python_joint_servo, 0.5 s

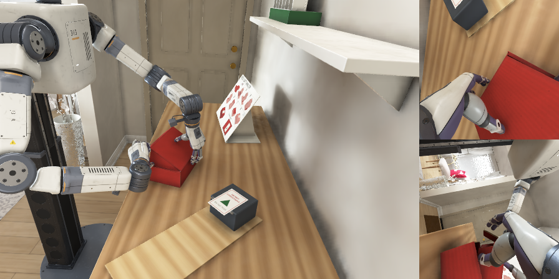R joints 5 37 -38 92 125 -68 -144, 344 -57 927, 24 82 -52, -61 55 57, 67, tips 13 8 124, 24 89 125, 7 89 125, -10 40 66, -21 39 59. L joints 52 9 -72 75 45 -92 23, 492 19 917, -42 44 -79, -68 43 60, 96, tips 15 12 123, 23 -106 124, 7 -106 126, -10 -40 66, -22 -39 60. Torso joints 856. Camera 574 -954 1485, 2 89 -46, 100 1 6
right.servo_j([0.083, 0.654, -0.657, 1.613, 2.187, -1.181, -2.522])
right.gripper.move(0.067)
right.move_thumb(0.013, 0.008, 0.124)
right.move_index(0.024, 0.089, 0.125)
right.move_middle(0.007, 0.089, 0.125)
right.move_ring(-0.010, 0.040, 0.066)
right.move_little(-0.021, 0.039, 0.059)
left.servo_j([0.906, 0.159, -1.259, 1.311, 0.785, -1.602, 0.399])
left.gripper.move(0.096)
left.move_thumb(0.015, 0.012, 0.123)
left.move_index(0.023, -0.106, 0.124)
left.move_middle(0.007, -0.106, 0.126)
left.move_ring(-0.010, -0.040, 0.066)
left.move_little(-0.022, -0.039, 0.060)
torso.move(0.856)

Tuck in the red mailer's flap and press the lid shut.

right.servo_j([-0.078, 0.704, -0.656, 1.850, 1.983, -0.709, -2.453])
right.gripper.move(0.073)
right.move_thumb(0.018, 0.001, 0.124)
right.move_little(-0.020, 0.039, 0.059)
left.servo_j([0.905, 0.157, -1.259, 1.308, 0.786, -1.602, 0.399])
left.move_middle(0.007, -0.107, 0.126)
left.move_little(-0.021, -0.039, 0.060)
